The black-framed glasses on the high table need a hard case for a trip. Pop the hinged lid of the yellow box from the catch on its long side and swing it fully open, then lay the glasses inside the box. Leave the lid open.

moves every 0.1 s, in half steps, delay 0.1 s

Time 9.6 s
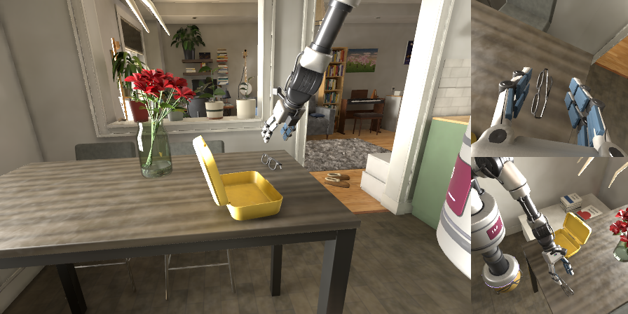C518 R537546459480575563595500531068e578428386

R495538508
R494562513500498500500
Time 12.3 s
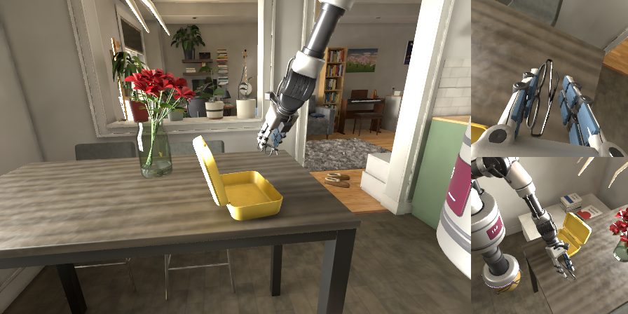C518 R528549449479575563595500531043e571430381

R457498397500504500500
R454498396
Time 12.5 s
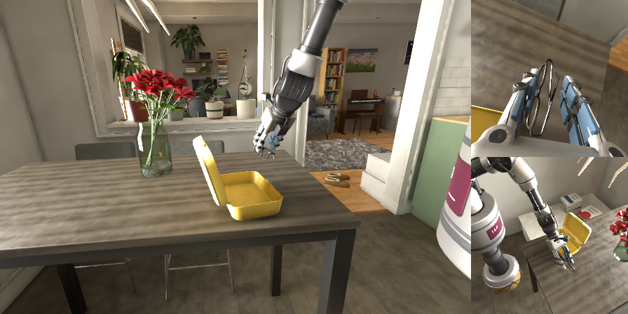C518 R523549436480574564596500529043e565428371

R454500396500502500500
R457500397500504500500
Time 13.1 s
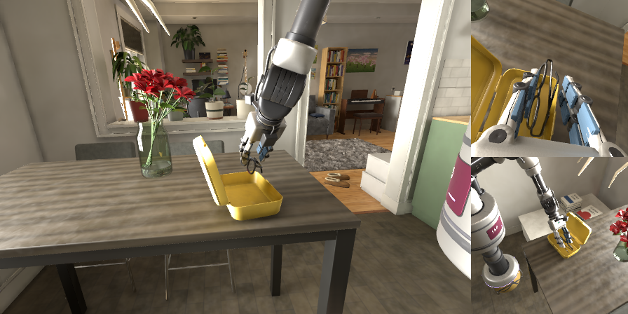C518 R510549408482574564596500527043e557427354

R478500448499502498500
R488500475
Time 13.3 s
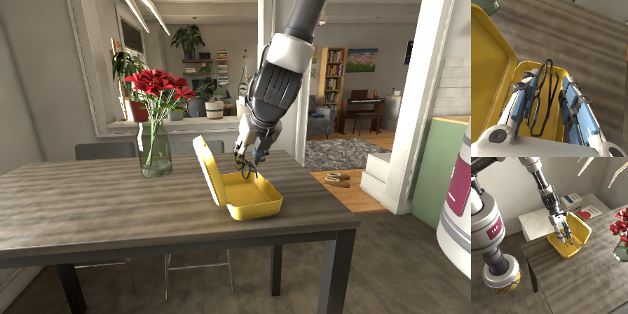C518 R506549399483575564597500526043e554428347

R495500491
hold
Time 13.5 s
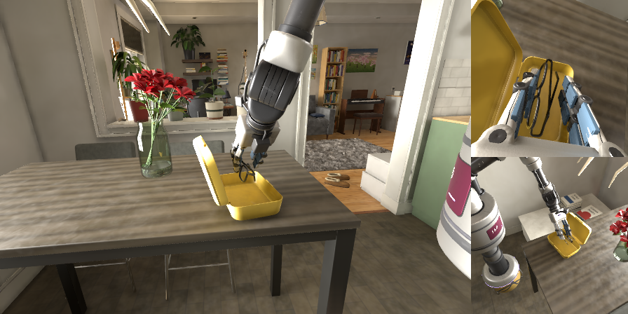C518 R505548397483575564597500526043e554428346

hold
hold
R501524502
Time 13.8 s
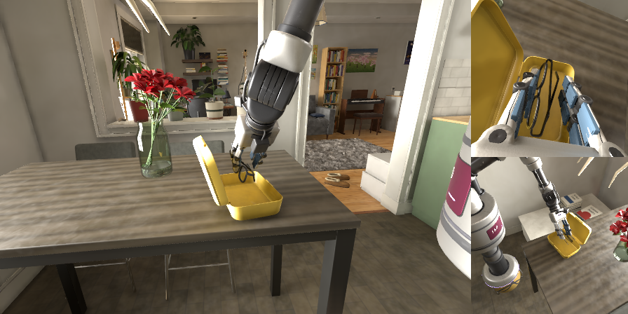C518 R505549396483575564597500526043e554428346

R503550501
R503570501501500502500
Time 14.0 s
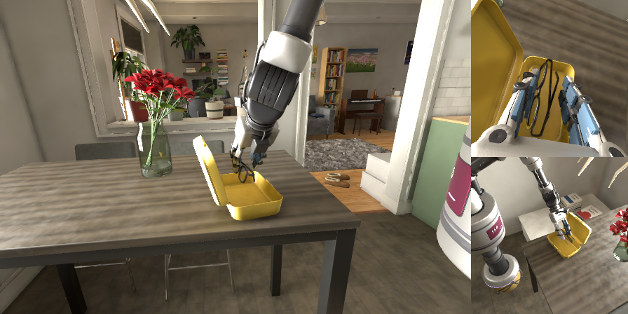C518 R506551397484575564597500525043e552432347

R500570500
R500558500
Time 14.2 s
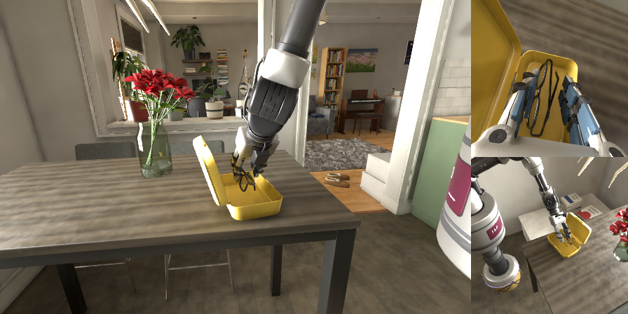C518 R506557397483575564597500525043e551435347

R500542500
R500522500
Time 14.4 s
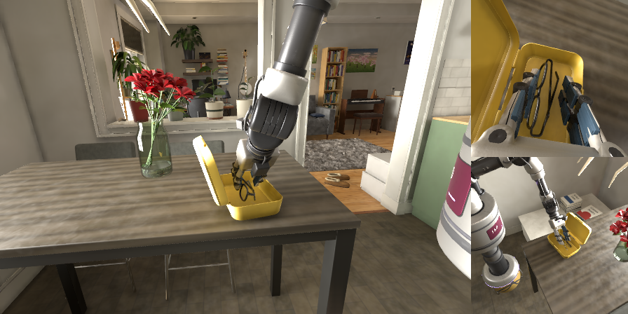C518 R506563397483574565597500525043e549440347

hold
hold
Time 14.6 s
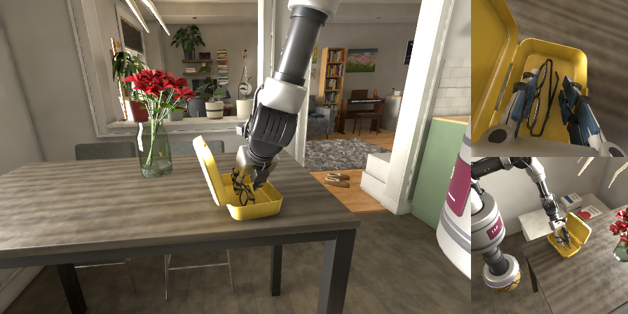C518 R506566397483574564597500525043e548443348

R500498500500500500518
hold
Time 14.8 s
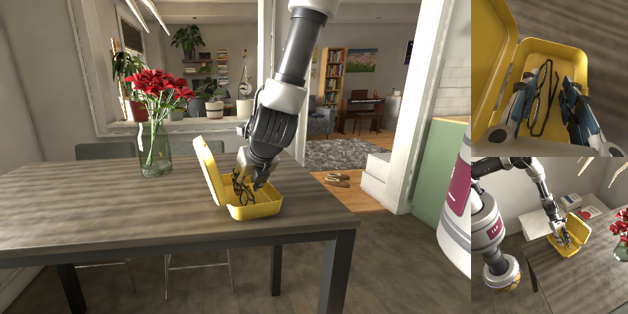C518 R506566397483575564597500526043e548442348

hold
hold
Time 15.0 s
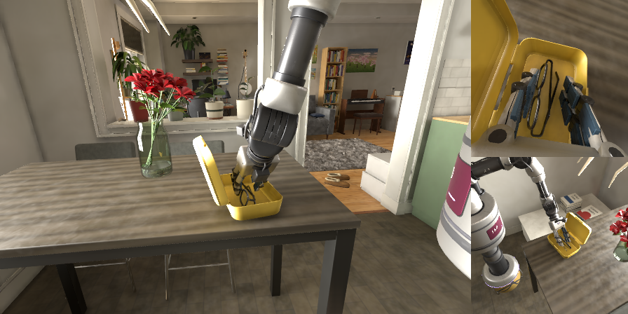C518 R506566397483574564597500526050e548442348

hold
hold
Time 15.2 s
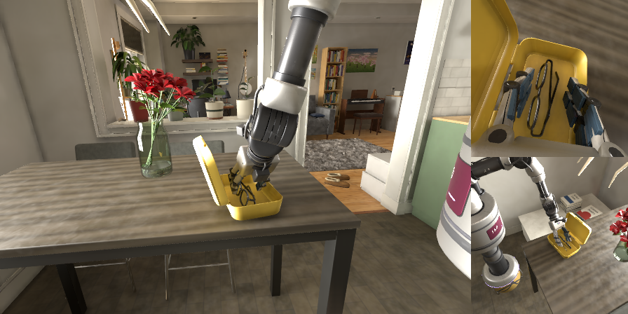C518 R506566397483574564597500526061e548442348

R500498500
R500482500
R502460499
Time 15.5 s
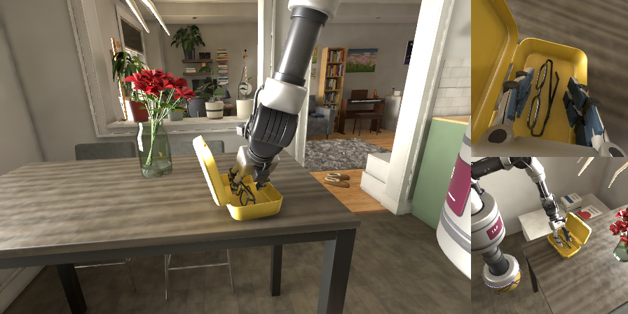C518 R506566397483574564597500526061e548442348

R503432497
R511418494500500500529
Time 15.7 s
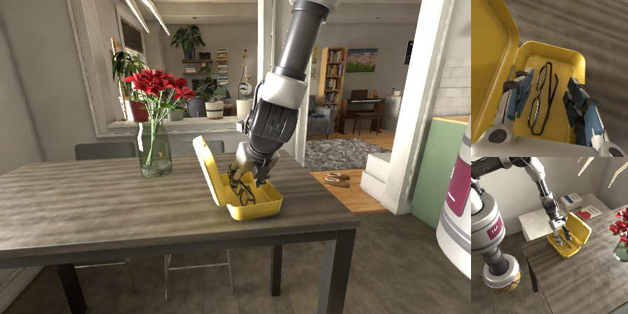C518 R506561397483574564597500526061e550436347

R527414486
R545420477
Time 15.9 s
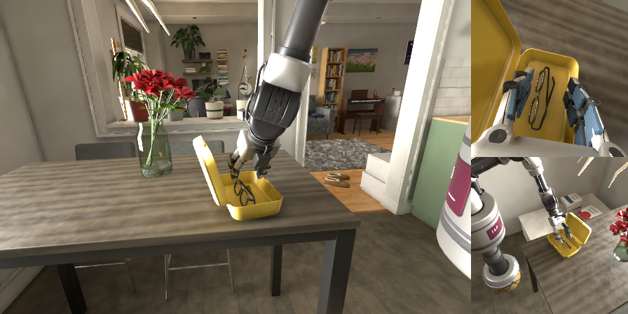C518 R506554396482574564597501526061e552432346

R559430469
R562444466
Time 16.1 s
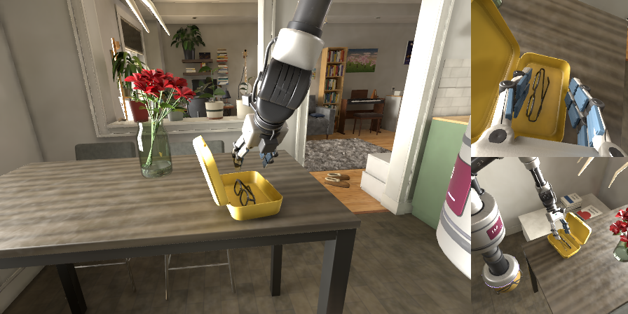C518 R511546394482574564597501526071e556424345

R551462472
R535474480
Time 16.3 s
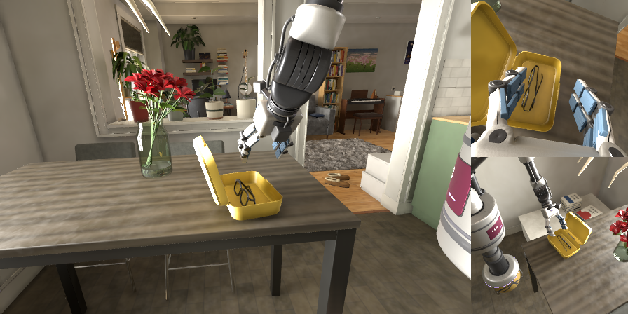C518 R517540391482574564597501526088e561417342

R518488491
R507496495
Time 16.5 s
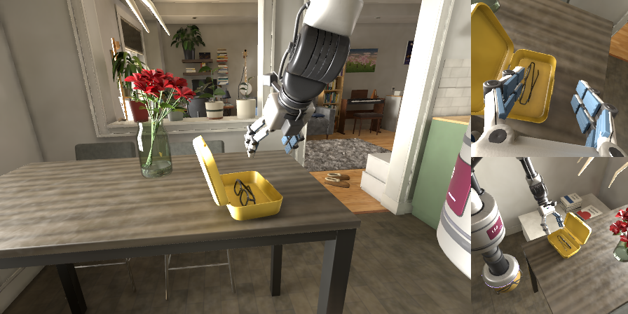C518 R521537388482574564597501526090e563413341

hold
hold
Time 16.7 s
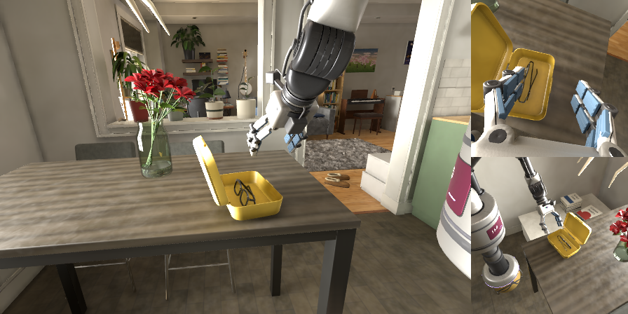C518 R522536388482574564597501526090e564413340

hold
hold
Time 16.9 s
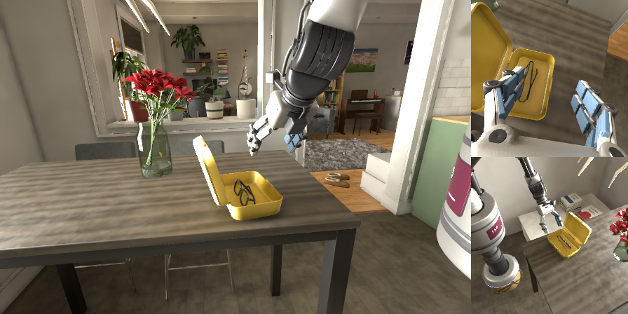C518 R522536388482574564597501526090e564413340

hold
hold
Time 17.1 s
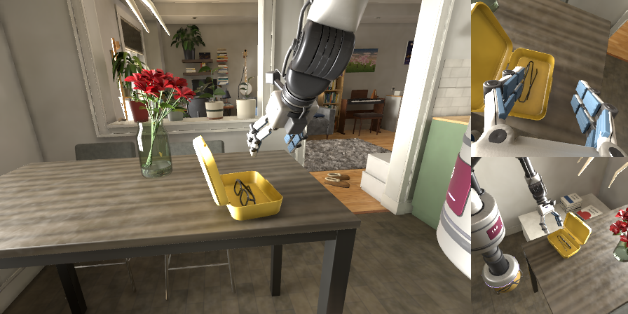C518 R522536388482574564597500526090e564413340

hold
hold
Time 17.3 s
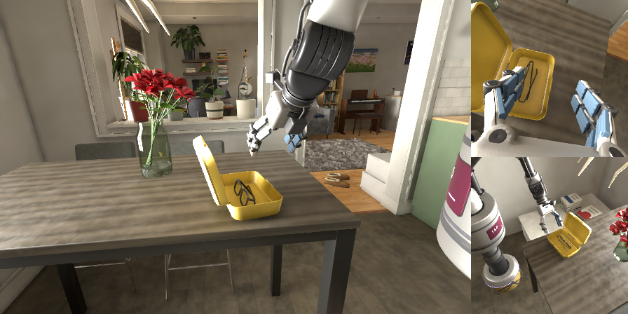C518 R522536388483574564597500526090e564413340

hold
hold
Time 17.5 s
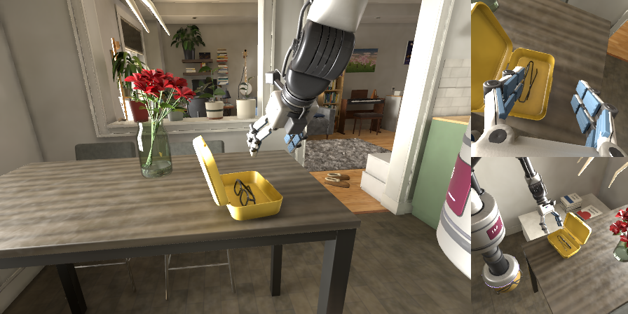C518 R522536388483574564597500526090e564413340

done
